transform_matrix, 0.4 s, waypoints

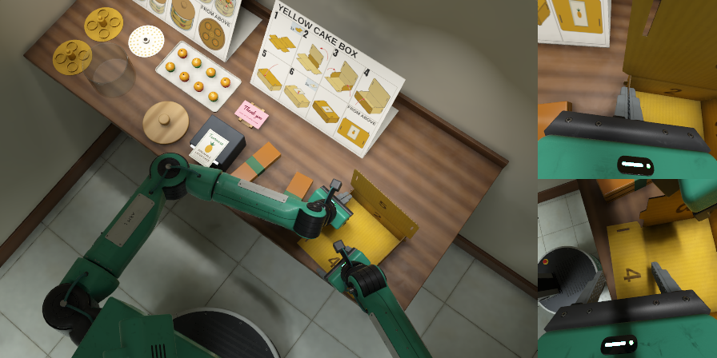R 510 -214 40, 20 50 -84, 95 -30 5, 81. L 680 -167 65, 68 -20 -71, -29 -96 -1, 1. Base. Camera 201 -279 1670, 25 19 -95, 49 -87 -5
right matrix: 0.225 0.954 0.197 0.510 0.814 -0.295 0.500 -0.214 0.535 0.048 -0.844 0.040; gripper: 0.081
left matrix: 0.677 -0.290 0.676 0.680 -0.210 -0.957 -0.200 -0.167 0.705 -0.006 -0.709 0.065; gripper: 0.001
base: 0.000 0.000 0.000

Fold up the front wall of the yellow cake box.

right matrix: 0.219 0.957 0.191 0.514 0.816 -0.287 0.502 -0.218 0.535 0.046 -0.844 0.017
left matrix: 0.678 -0.290 0.676 0.681 -0.210 -0.957 -0.199 -0.167 0.705 -0.007 -0.709 0.065; gripper: 0.000
